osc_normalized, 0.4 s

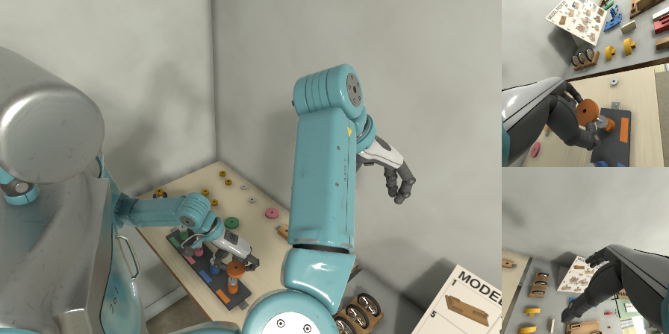R 552 -30 1295, 0 0 -100, 100 0 0, 96, tips 15 -12 123, 21 106 124, 4 106 125. L 374 170 893, 1 0 -100, -96 29 -1, 28, tips 16 -18 107, 16 -76 108, 6 -45 63. Base. Camera 261 -415 1670, 19 79 -59, 98 -22 3

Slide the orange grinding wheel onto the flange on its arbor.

[0.000, 0.000, 0.000, 0.000, 0.000, 0.000, -1.00, 0.000, 0.000, 0.000, 0.000, 0.000, 0.000, 0.000, 0.000, 0.000, -0.041, 0.004, -0.043, 0.000, 0.000, 0.000, 0.74, 0.000, 0.000, 0.000, 0.000, 0.000, 0.000, 0.000, 0.000, 0.000, 0.000, 0.000, 0.000]
